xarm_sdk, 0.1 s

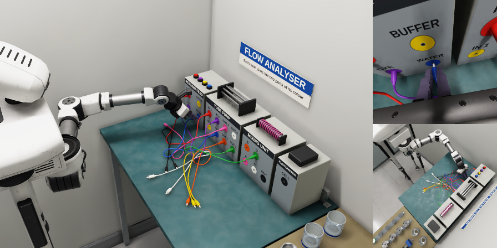R 860 243 68, 69 1 -72, 0 -100 -1, 10. Base. Camera 150 -954 1028, 40 71 -58, 87 -49 0
arm.set_servo_cartesian([860.1, 243.4, 67.8, -179.4, -43.9, -0.4])
arm.set_gripper_position(74)
base.move(0.0, 0.0, 0.0)

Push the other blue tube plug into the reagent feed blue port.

arm.set_servo_cartesian([870.3, 243.4, 67.7, -179.8, -44.4, -0.2])
arm.set_gripper_position(0)
base.move(-0.1, 0.0, 0.0)
